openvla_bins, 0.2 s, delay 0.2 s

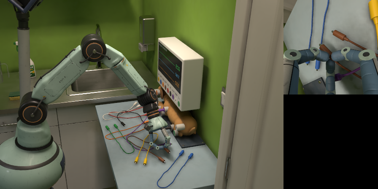R 108 248 1447, 33 94 -13, -43 27 86, 6, tips 0 -12 131, 9 5 132, -10 5 132. Camera 887, -1 -90 -43

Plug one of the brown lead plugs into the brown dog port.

128 128 128 128 128 128 5 128 128 128 128 128 128 128 128 128
